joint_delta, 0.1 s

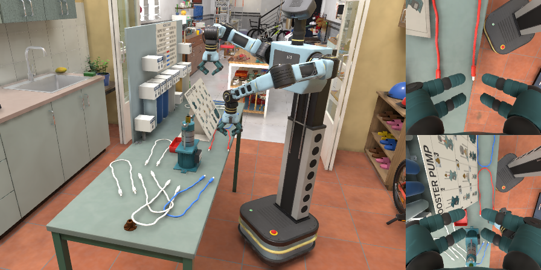R joints 123 48 -109 104 112 -94 -87, 449 -205 359, -3 -4 -100, -76 65 0, 22, tips 19 -19 109, 19 19 109, -19 19 109, -19 -19 109. L joints 89 9 -118 87 92 -60 47, 427 -10 78, -2 -3 -100, -86 51 0, 22, tips 19 19 109, 19 -19 109, -19 -19 109, -19 19 109. Torso joints 793. Base. Camera 1235 1246 722, -42 -81 -40, -89 45 3

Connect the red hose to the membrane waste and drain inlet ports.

Rt500500500i500500500m500501500r500500500 L451443467441473533515501t500500500i500500500m500500500r500500500 B500500500
